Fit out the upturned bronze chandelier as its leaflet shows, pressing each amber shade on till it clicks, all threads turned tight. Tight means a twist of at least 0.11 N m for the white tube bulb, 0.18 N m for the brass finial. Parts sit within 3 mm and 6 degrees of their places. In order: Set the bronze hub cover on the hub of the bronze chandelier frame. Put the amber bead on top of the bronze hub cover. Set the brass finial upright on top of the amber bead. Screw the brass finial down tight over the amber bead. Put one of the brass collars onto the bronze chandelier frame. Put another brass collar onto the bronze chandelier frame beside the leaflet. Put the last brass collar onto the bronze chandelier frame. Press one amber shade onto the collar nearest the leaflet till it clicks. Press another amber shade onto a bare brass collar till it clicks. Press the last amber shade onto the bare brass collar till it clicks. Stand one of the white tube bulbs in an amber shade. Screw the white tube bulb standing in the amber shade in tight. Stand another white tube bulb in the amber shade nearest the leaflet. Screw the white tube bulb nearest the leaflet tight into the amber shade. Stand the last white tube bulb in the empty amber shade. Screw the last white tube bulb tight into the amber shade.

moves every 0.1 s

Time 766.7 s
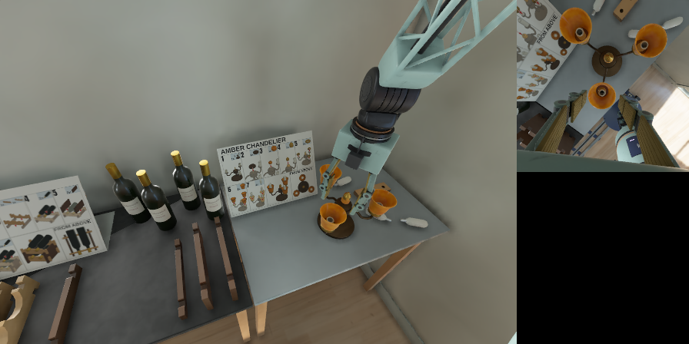C544 R565630352497600497580501440075e560453282

R528477520494473505473
R533497526493471505500
R537510528493471504500
R539520529492470503500
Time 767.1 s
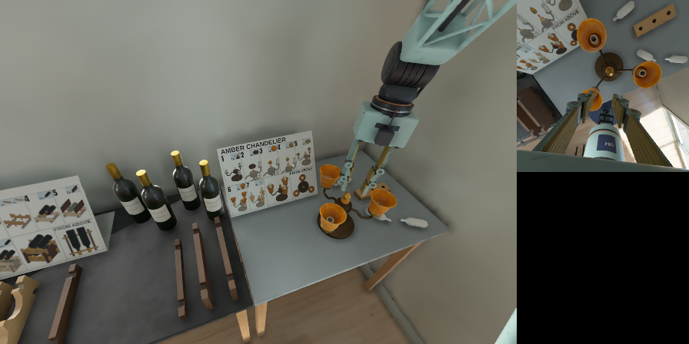C544 R578626362492599486597505477048e568458293

R539524529492470502500
R539526528492470500500
R537526526492470499500
R534526525492470498500
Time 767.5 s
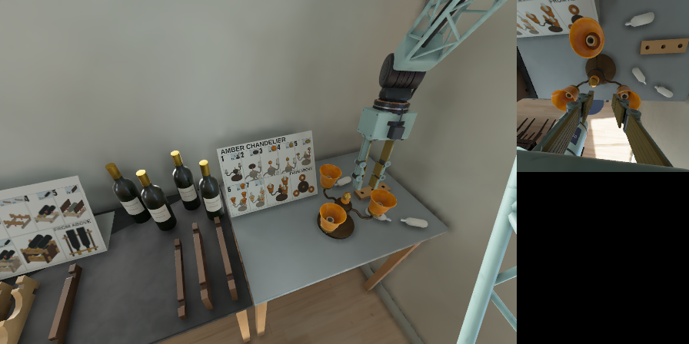C544 R594635373497596471598508519048e576472315

R534527524492469497500
R533528522492469496500
R531530521493469495500
R530536519493470494500
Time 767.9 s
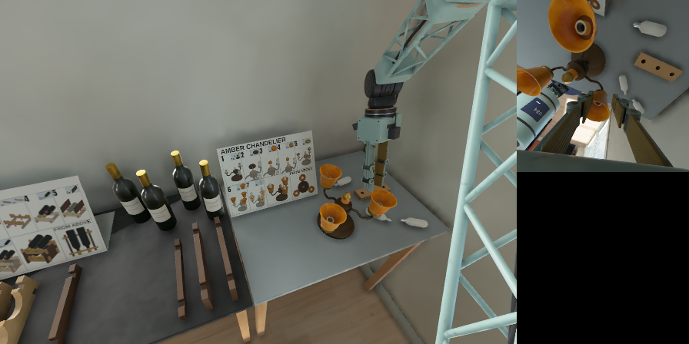C544 R607646382514591461581513557049e578486333

R529544517495472493500
R526562514499478494500
R520564505501483495500
R513548501502488496500
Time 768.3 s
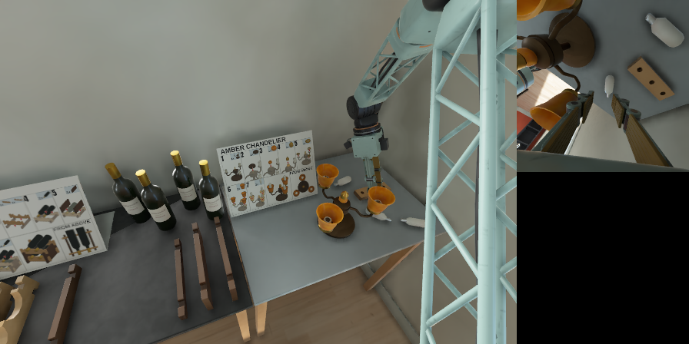C544 R617665388531586460560515579048e577502348

R508542500503492497500
R505532497
R502519497
R500509499
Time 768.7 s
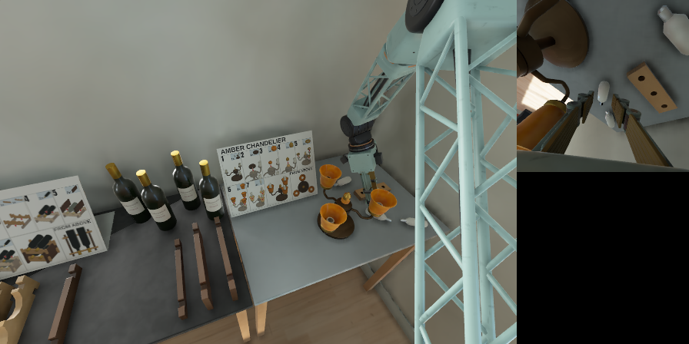C544 R620678387536586463555513583048e578509353

hold
R500500500
R500500500500500500500
hold
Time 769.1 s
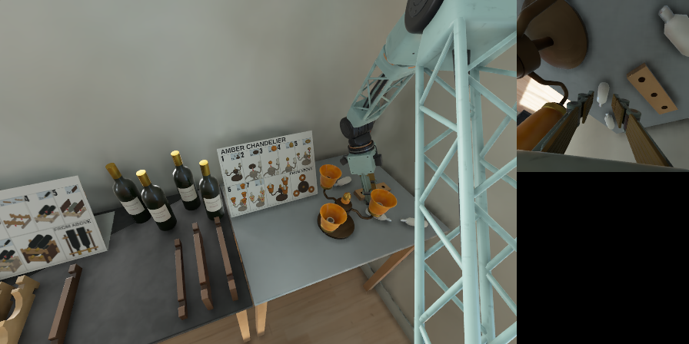C544 R620679387536586464555512583048e578509353

hold
R500507499
R500515498
R499520498
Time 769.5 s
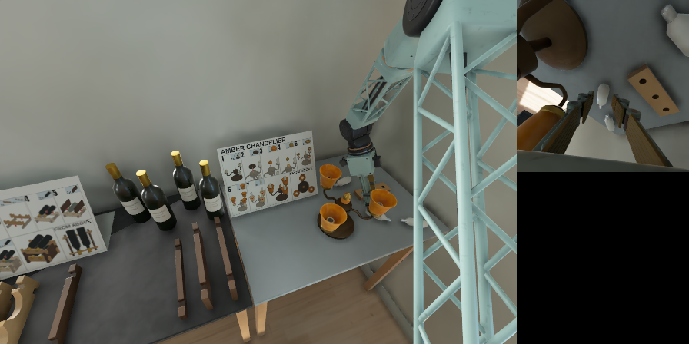C544 R620682387536586464555512583048e578511354

R499519498
R499516499
R499511499
R499505500
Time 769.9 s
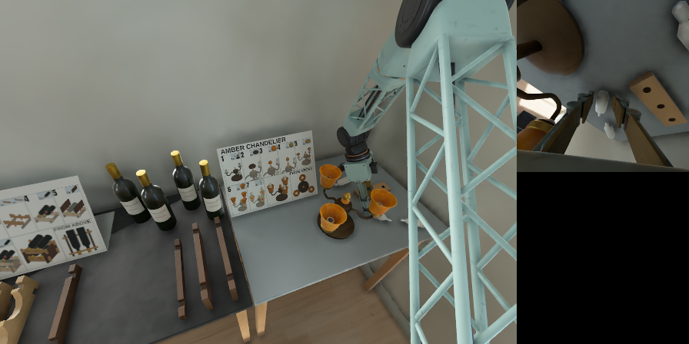C544 R619689386536586463555512583048e578515357

hold
hold
R500500500500500500480
hold
R500500500
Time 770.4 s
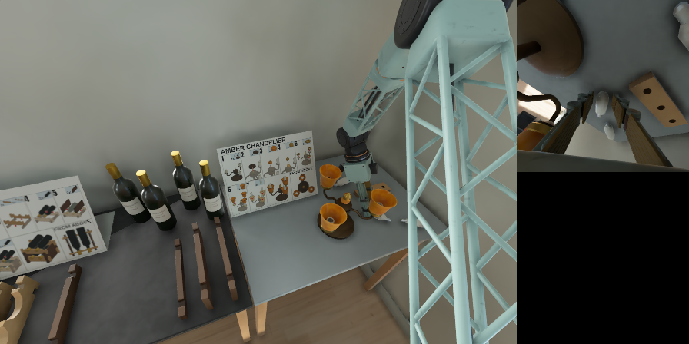C544 R619689386536586464555512583046e578516357

hold
hold
hold
hold
R500500500500500500496
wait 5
R500493500
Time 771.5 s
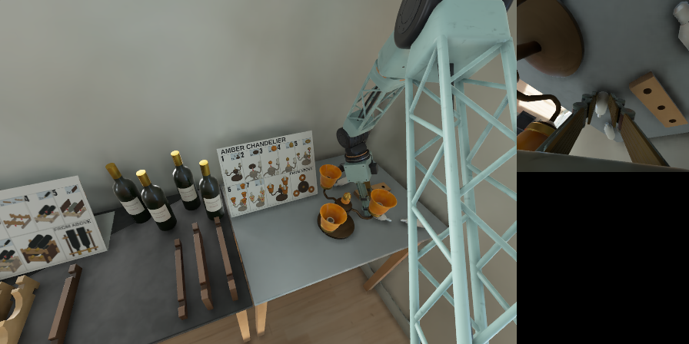C544 R619689386536586464555512583031e578515357

R500486500501500501500
R500478501503500504500
R500473501505499507500
R499463501508499512500
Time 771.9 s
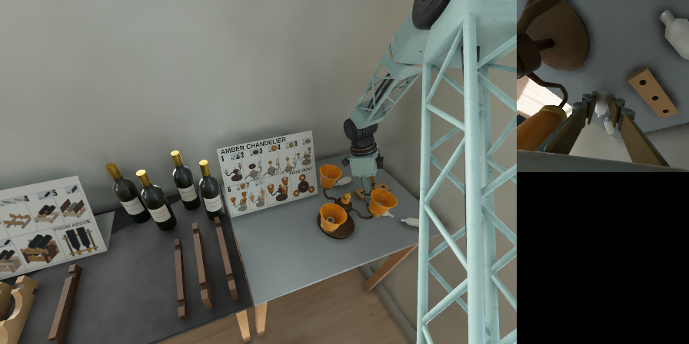C544 R619680386531590469553511584031e579507351

R499454502511498516500
R499447502512498518500
R499445503512498520500
R498444502511497521500
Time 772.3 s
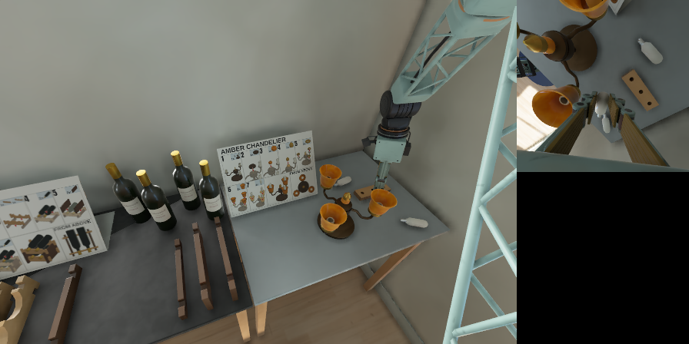C544 R618657387509599486547508588031e586486330

R498444500511497521500
R498447498511497521500
R498451495510497520500
R497457488509497521500
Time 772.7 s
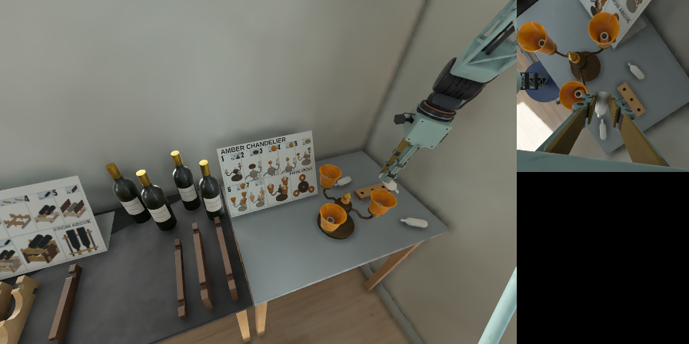C544 R617636386483599501541506591031e594472309

R495462481509497522500
R496467473511496524500
R496471468511495527500
R498478469511493530500
